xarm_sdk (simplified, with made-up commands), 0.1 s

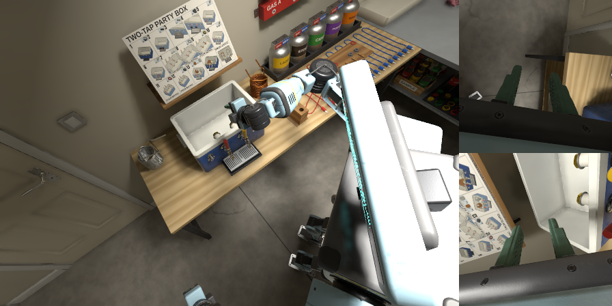R 583 -242 383, 76 -32 -56, -46 35 -82, 38. L 404 410 307, 48 10 -87, 74 -58 34, 41. Base. Camera 234 216 1079, 33 -35 -87, -89 -44 -16
right.set_servo_cartesian([583.1, -241.9, 383.1, -124.7, 6.9, -117.7])
right.set_gripper_position(292)
left.set_servo_cartesian([404.3, 409.7, 306.9, 158.5, -20.8, 59.8])
left.set_gripper_position(315)
base.move(0.0, 0.0, 0.0)

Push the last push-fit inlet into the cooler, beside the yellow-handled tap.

right.set_servo_cartesian([579.7, -278.2, 354.7, -135.5, 5.5, -123.6])
left.set_servo_cartesian([404.4, 409.9, 307.3, 158.5, -20.9, 59.7])
